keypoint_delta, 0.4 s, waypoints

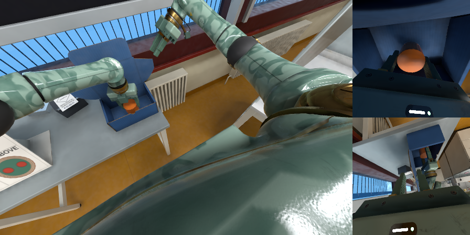R -94 306 505, -62 70 -35, 49 0 -87, 30. L -226 479 338, -1 100 0, 98 1 19, 63. Base. Camera 1387, 0 87 49, 100 0 0

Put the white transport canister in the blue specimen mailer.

R500500500500500500500500500 L501506500490499498509499502 B500500500
